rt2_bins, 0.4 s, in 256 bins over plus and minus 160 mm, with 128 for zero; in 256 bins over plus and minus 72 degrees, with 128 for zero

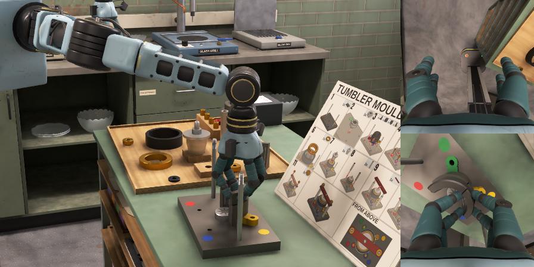R 195 -745 87, 0 1 -100, 27 -96 -1, 10, tips 18 -13 131, 19 14 131, -19 14 130, -19 -14 130. L 453 113 247, 0 0 -100, 0 -100 0, 112, tips 19 66 131, 19 -66 131, -19 -66 131, -19 66 131. Base. Camera -589 -1473 576, 64 69 -32, 74 -68 1

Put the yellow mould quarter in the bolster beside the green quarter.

0 128 129 127 128 128 129 255 128 123 130 128 137 134 128 137 134 128 120 133 128 128 128 128 128 128 0 128 128 128 128 128 128 128 128 128 128 128 128 128 128 128
